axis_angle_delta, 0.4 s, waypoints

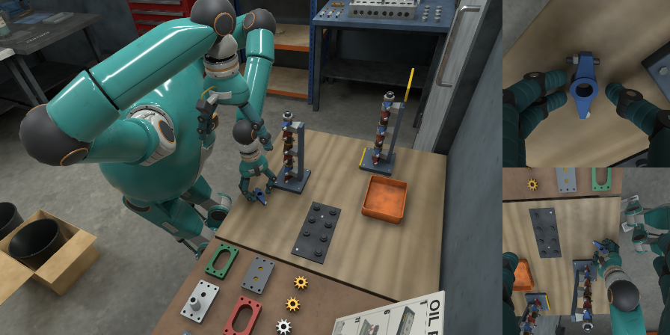R 306 -326 383, 1 0 -100, -94 34 -1, 126, tips 0 -75 146, 12 74 147, -12 74 147. L 317 -151 21, 11 -8 -99, 90 43 6, 36, tips 0 27 145, 12 -26 146, -12 -26 146. Base. Camera 431 -844 780, -14 72 -68, 99 9 -10

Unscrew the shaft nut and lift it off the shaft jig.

right index: 0.0 0.0 0.0; middle: 0.0 0.0 0.0
left position: 0.1 0.0 4.5; rotation: 0.03 0.03 -1.00 10.4; gripper: 2.6; thumb: 0.0 -0.5 0.0; index: 0.0 0.5 0.1; middle: 0.0 0.5 0.0
